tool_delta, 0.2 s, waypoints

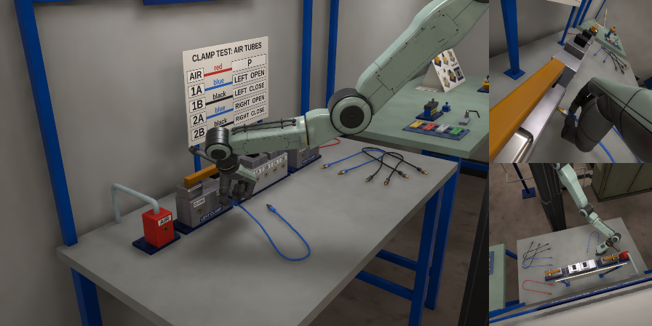R -53 637 1221, -17 99 1, 62 10 77, 0, tips 23 42 128, 25 67 131, 8 54 75, -13 52 67. Base. Camera 689, -1 38 92, 100 2 0

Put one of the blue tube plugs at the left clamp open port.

R508500500500500500501t501508497i501494497m500500500r500500500 B500500500
